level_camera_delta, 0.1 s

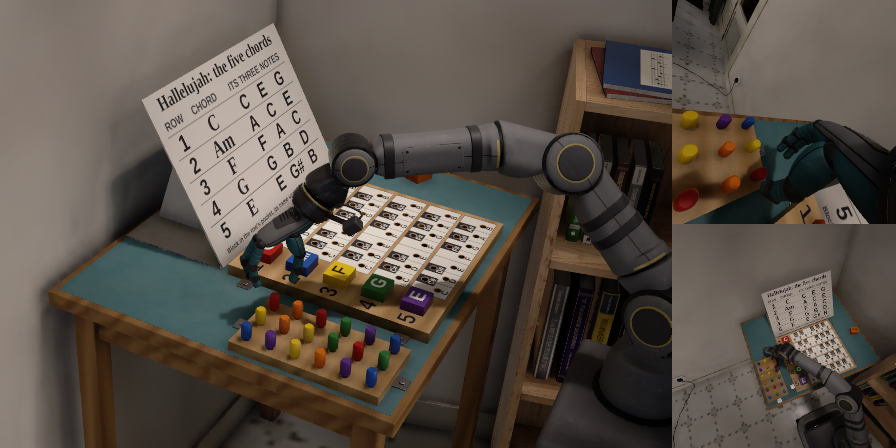R -32 842 1211, 0 100 0, -98 0 -20, 41, tips 13 12 104, 20 66 106, 5 66 105. Base. Camera 918, 4 52 85, 100 -7 0

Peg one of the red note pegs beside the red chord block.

R501517500500499500491t500505500i500495500m500495500
